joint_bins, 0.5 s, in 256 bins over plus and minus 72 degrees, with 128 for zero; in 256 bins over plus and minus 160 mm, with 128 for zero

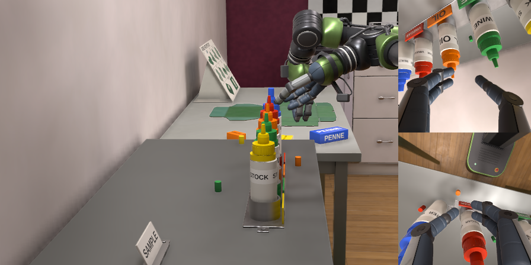R joints -5 -17 117 -36 -90 -107, 367 -250 146, -2 5 -100, -32 94 6, 22, tips 0 -19 145, 12 20 146, -12 20 146. L joints -68 -10 106 -72 -95 -42, 399 -52 223, 77 -20 -61, 42 87 24, 39, tips 0 28 146, 12 -27 147, -12 -28 147. Torso joints 829. Base. Camera 394 1327 483, 15 -96 -23, -99 -14 -3

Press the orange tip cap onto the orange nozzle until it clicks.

130 130 106 126 144 140 52 128 128 128 128 128 128 128 128 128 175 150 121 176 154 25 37 128 122 125 128 131 126 128 132 126 128 128 128 128
